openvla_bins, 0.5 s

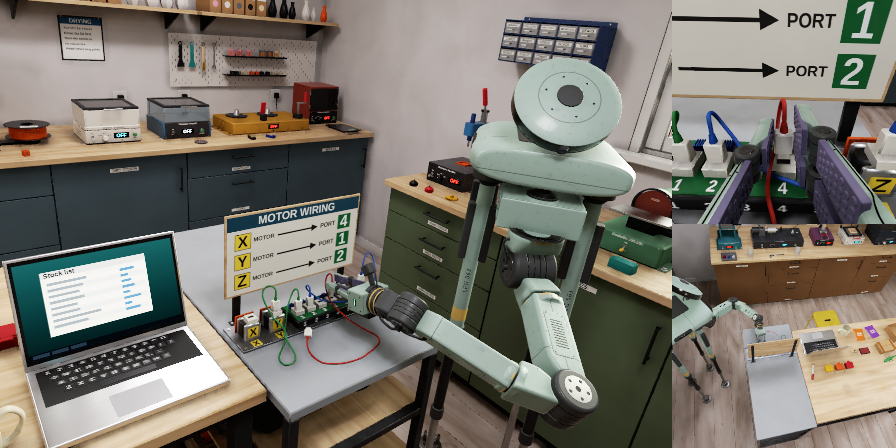R 0 154 1256, -63 -15 76, 78 -19 60, 17. Base. Camera 704, 9 -92 -38

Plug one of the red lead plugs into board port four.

127 133 131 128 128 128 1 128 128 128
